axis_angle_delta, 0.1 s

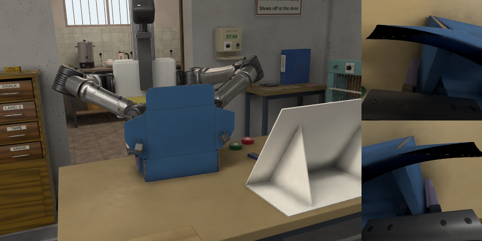R 604 -53 29, 0 0 -100, 11 -99 0, 16. L 579 186 28, 0 0 -100, 11 -99 0, 17. Base. Camera 1623 -72 431, -96 15 -24, 16 99 -3

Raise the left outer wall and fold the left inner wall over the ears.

right position: 0.0 0.0 0.0; rotation: -0.64 0.58 -0.51 0.2; gripper: 4.2
left position: 0.0 0.0 -0.1; gripper: 4.2
base: 0.0 0.0 0.0
